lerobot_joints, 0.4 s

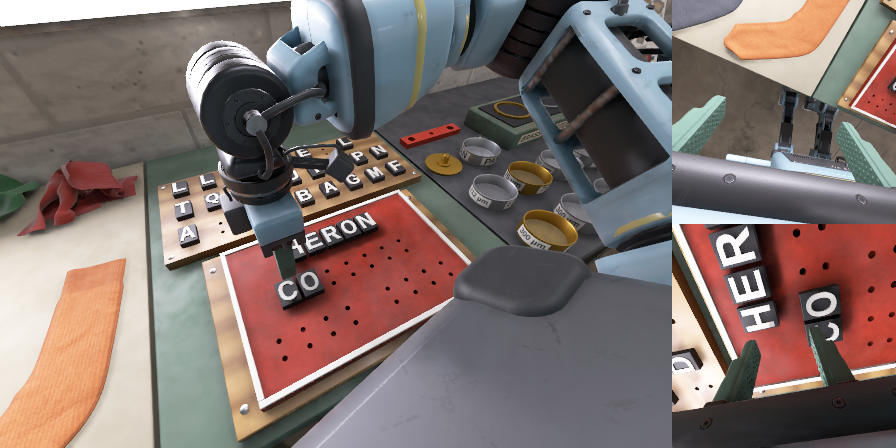R joints 148 35 -103 119 -74 81 2, 435 -122 869, 0 0 -100, -98 19 0, 50. L joints 169 43 -83 103 -47 115 -108, 378 210 1134, 0 0 -100, 0 -100 0, 110. Torso joints 273. Base. Head -38 48. Camera 216 -49 1172, 53 -41 -74, -61 -79 0
{"right_j1.pos": 148.0, "right_j2.pos": 34.7, "right_j3.pos": -103.2, "right_j4.pos": 118.5, "right_j5.pos": -73.6, "right_j6.pos": 81.5, "right_j7.pos": 1.6, "right_grip.pos": 45, "left_j1.pos": 169.1, "left_j2.pos": 43.4, "left_j3.pos": -83.5, "left_j4.pos": 103.2, "left_j5.pos": -47.0, "left_j6.pos": 115.1, "left_j7.pos": -108.2, "left_grip.pos": 100, "t1.pos": 273.0, "forward.pos": 0.0, "left.pos": 0.0, "turn_left.pos": 0.0, "pan.pos": -37.9, "tilt.pos": 48.0}

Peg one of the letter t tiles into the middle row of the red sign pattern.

{"right_j1.pos": 144.4, "right_j2.pos": 23.8, "right_j3.pos": -103.9, "right_j4.pos": 94.3, "right_j5.pos": -73.1, "right_j6.pos": 83.0, "right_j7.pos": -11.5, "right_grip.pos": 45, "left_j1.pos": 169.2, "left_j2.pos": 43.4, "left_j3.pos": -83.4, "left_j4.pos": 103.1, "left_j5.pos": -46.9, "left_j6.pos": 115.2, "left_j7.pos": -108.2, "left_grip.pos": 100, "t1.pos": 272.1, "forward.pos": -0.2, "left.pos": -0.1, "turn_left.pos": 0.0, "pan.pos": -37.9, "tilt.pos": 48.0}
